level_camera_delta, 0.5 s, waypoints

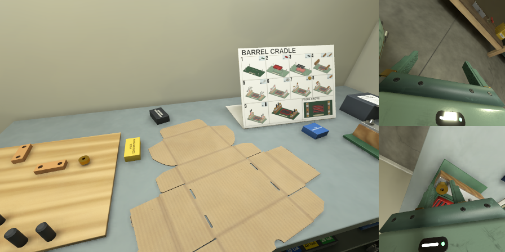R 639 302 345, 0 100 0, -84 0 54, 38. L -285 854 -418, 29 51 -81, -82 -31 -48, 110. Base. Head -14 34. Camera 1238, 0 56 83, 100 0 0

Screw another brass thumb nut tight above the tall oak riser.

R481462504500488500500 L500500500 B500500500
